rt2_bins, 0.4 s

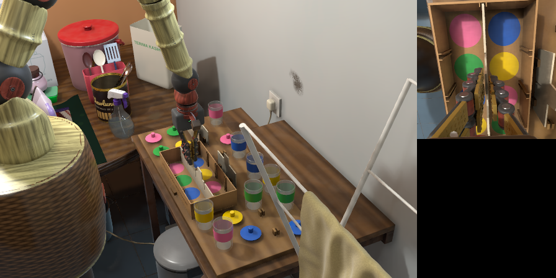R 489 208 110, 0 0 -100, 99 14 -1, 8. Base. Camera 253 -1132 1085, 18 81 -56, 97 -25 -5

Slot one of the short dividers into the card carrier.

0 128 128 128 128 128 128 223 128 128 128
